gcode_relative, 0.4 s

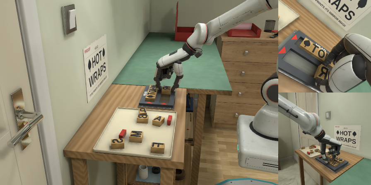R 511 -96 840, 5 -4 -100, 99 11 5, 21, tips 21 38 176, 21 97 178, 9 64 89, -15 60 80, -31 60 72. Base. Camera 286 1058 1320, 27 -88 -39, -96 -29 -1

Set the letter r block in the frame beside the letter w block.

G91 G1 X0.3 Y-1.3 Z0.2 A0.0 B0.0 C0.0 S6.5
